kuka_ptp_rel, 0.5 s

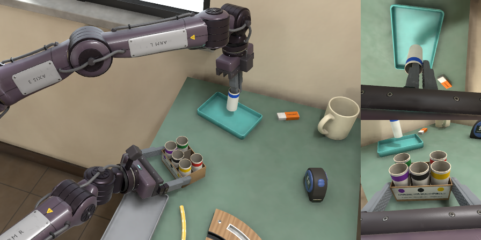R joints 83 -19 -98 64 -12 -21 -86, 494 419 35, 43 84 -34, 89 -46 0, 101. L joints -61 138 -7 21 -34 82 94, 544 689 98, 17 -3 -98, 17 98 0, 5. Torso joints 507. Camera 795 -138 855, -31 62 -72, 88 47 2

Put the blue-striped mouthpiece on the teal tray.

R: GRIP(98.0)
L: PTP_REL {A1 1.16, A2 0.18, A3 -0.02, A4 1.59, A5 -1.42, A6 -0.97, A7 -1.08}
L: GRIP(5.6)
